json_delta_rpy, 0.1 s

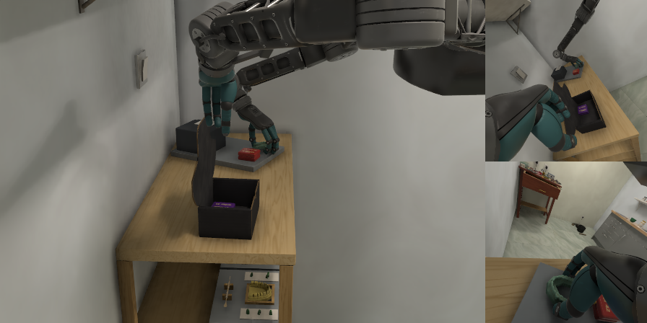R 327 -536 893, -8 -9 -99, -74 68 0, 58, tips 15 11 124, 21 75 125, 4 94 125, -12 79 121. L 461 94 1158, -1 -1 -100, -7 100 -1, 34, tips 15 -22 125, 21 -72 125, 4 -71 125, -13 -72 122. Base. Camera 482 1137 1473, -5 -93 -35, -100 6 -1

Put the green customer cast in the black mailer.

{"right": {"grip": 0.45}}
